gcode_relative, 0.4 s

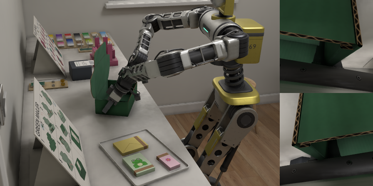R 497 -139 25, 50 -18 -84, 27 96 -4, 11. L 561 78 27, 53 -13 -84, 28 96 3, 10. Base. Camera 553 1552 792, -9 -90 -42, -100 9 1

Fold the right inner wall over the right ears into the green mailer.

T1 G91 G1 X4.9 Y1.2 Z0.7 A-0.2 B-0.2 C5.8 S0.4
T2 G91 G1 X-16.8 Y6.8 Z-1.1 A0.3 B0.0 C5.8 S0.4
